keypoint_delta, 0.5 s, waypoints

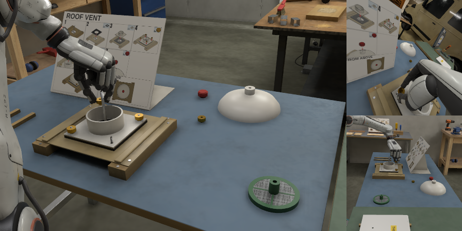R -232 432 942, 0 100 1, 100 0 7, 8, tips 21 45 176, 22 84 178, 9 64 90, -14 60 80, -31 59 73. Base. Camera 526, -2 47 88, 100 4 0

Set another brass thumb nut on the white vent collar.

R500507500508500501492500500t503513497i502488497m500500499r500500500l501500501 B500500500
